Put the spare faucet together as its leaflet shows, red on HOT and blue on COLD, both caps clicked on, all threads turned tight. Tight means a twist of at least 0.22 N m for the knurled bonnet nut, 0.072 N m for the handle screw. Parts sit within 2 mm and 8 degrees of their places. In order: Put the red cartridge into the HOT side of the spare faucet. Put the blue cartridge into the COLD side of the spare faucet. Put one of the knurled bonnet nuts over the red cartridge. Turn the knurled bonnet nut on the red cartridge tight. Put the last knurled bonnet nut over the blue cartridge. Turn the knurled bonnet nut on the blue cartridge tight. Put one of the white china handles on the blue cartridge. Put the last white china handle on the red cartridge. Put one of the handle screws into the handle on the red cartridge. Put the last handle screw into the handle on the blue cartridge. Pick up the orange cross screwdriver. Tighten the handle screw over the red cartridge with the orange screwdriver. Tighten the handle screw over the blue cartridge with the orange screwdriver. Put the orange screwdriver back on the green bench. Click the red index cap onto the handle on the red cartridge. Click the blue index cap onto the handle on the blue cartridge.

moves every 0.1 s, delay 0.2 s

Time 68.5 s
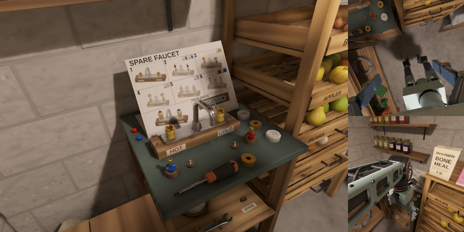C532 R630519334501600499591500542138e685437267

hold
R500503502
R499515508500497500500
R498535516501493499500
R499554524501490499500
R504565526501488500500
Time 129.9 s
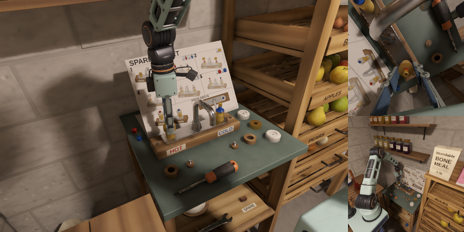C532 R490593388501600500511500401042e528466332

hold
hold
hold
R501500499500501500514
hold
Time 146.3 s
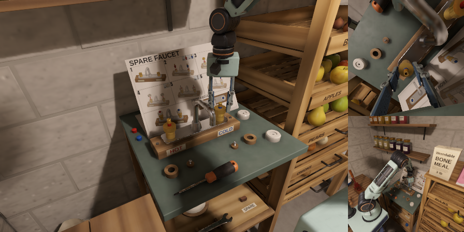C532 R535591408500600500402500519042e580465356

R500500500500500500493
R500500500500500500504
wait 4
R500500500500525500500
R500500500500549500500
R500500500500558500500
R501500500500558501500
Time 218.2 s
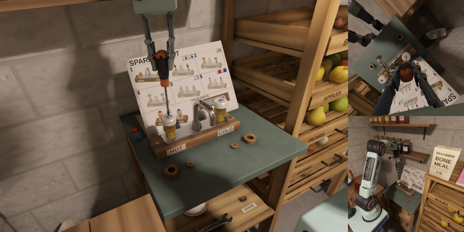C532 R490541387500600499400500509031e553450329

R498504500500545499500
R498504500500555499500
R499504501500557499500
R499504501500559500500
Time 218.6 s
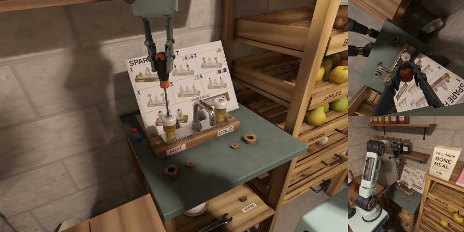C532 R490542387500600499410500544031e551450329

R499504502499557499500
R500504502499558499500
R500504502499557500500
R501504501500558500500
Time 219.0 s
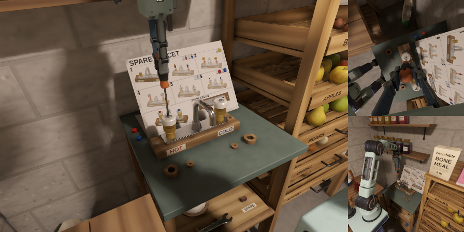C532 R489542388500600499475501597031e548451327

R501504501499558499500
R501504501499558499500
R501504501499558500500e490502492
R502504500499558500500
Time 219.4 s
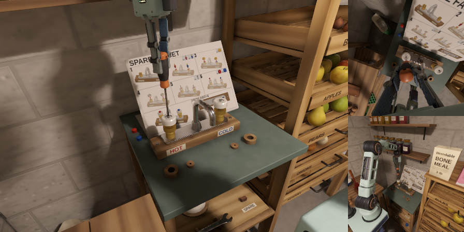C532 R490542389500600499557501582031e545451324

R501504500499559500500
R501504499499557500500
R501504499500557500500
R501504498500557500500
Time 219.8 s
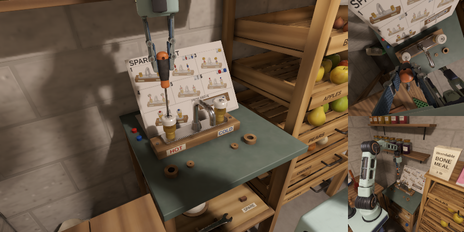C532 R491542389500600499600501509031e542452321

R501504498500558500500
R501504498499558500500
R500504498499558500500
R499504498500557500500
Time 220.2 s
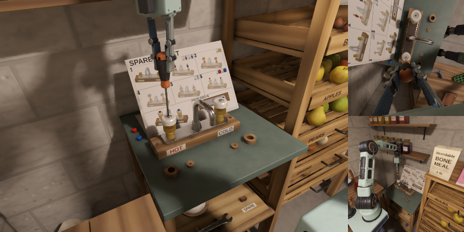C532 R491542389499600499572500430031e539452318

R499504498500553500500e488503489
R499500499500534500500e492502492
R499497500500510500500
R500495500501486500500
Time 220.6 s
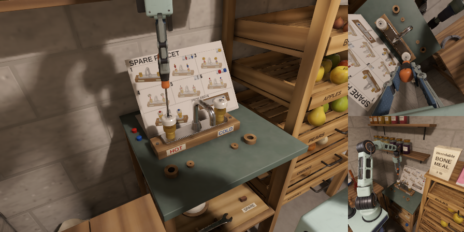C532 R492542388499600499496499400031e535453314

R500496501501467500500
R500498501500454500500
R499499502500446500500
R499499503500441500500
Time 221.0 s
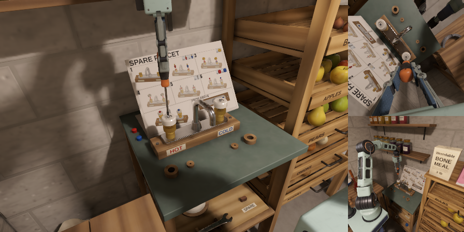C532 R491541388500600500511500401031e536452314

R499500502500441500500
R498501501500441500500
R498500501500442501500
R498499500500442501500
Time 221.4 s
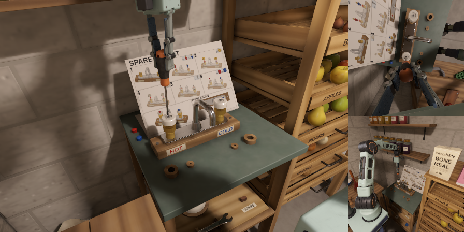C532 R491541389500600499582500443031e540452319

R498499500501441500500
R498499499501441500500
R498500499500441500500
R499500499500441500500
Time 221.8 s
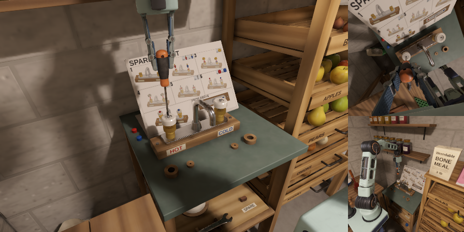C532 R490541389500600499596501528031e543451322

R499500498500442500500
R499500497501441500500e505499502
R500500498501441500500
R500500498500441500500
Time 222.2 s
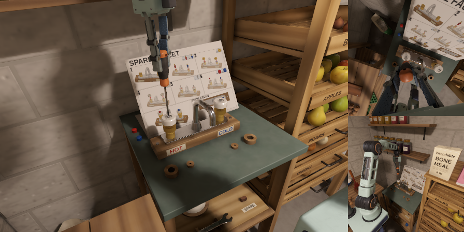C532 R489541388500600499539501592031e546451325

R501499498500441500500
R501500498500441500500
R501500498501441500500
R502500499501442500500
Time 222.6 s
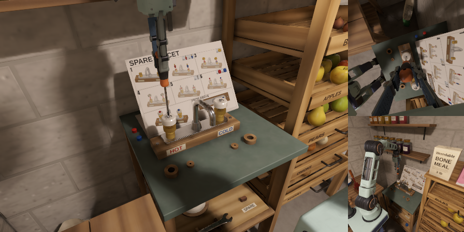C532 R489541387501600499453501588031e549451326

R502499499500445500500
R501499500500467500500
R500500500500488500500
hold
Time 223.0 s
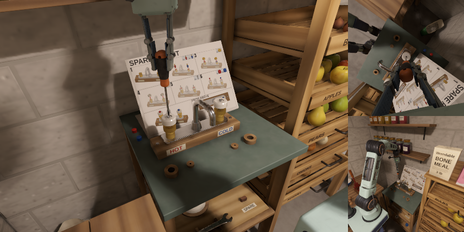C532 R490541387500600500402500520031e553450329

hold
R501501501
R500503501
R500505501
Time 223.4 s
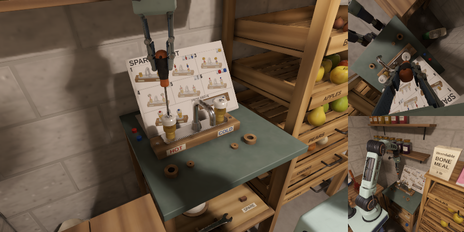C532 R490541387500600500400500509031e553450329

R500506500500504500500
R500505500500524500500
R498504500500545499500
R497504501500556499500
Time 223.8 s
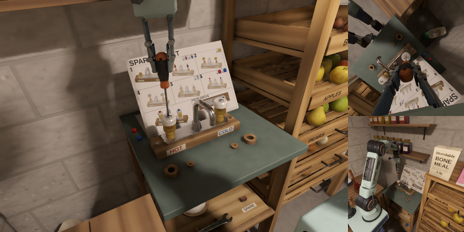C532 R490542387500600500401500516031e553450329

R498504502500558499500
R499504502500558500500e488502494
R499504502500558500500e488502494
R499504502500557499500e489502495
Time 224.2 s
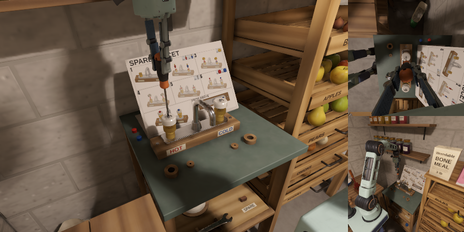C532 R489542387501600500445501583031e549451328

R500504503499558499500
R501504503499558500500
R501504502500558500500
R501504501500558500500
